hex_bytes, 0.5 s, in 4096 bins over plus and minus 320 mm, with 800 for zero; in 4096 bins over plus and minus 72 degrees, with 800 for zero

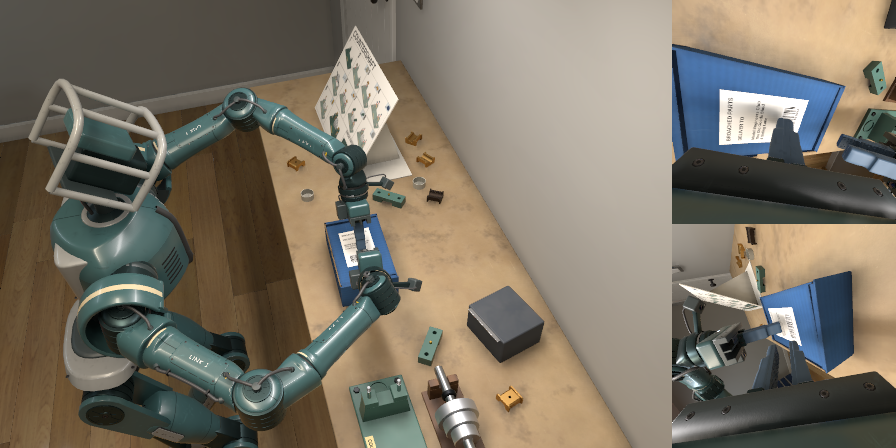R -9 1075 980, -13 49 86, 8 87 -49, 16. L -17 1107 1071, 7 94 -34, 18 -35 -92, 0. Base. Camera 1203, -5 69 72, 100 7 0

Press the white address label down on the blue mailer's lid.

7967F26316B88EC8A2DA28008598B6800800800FFB800800800
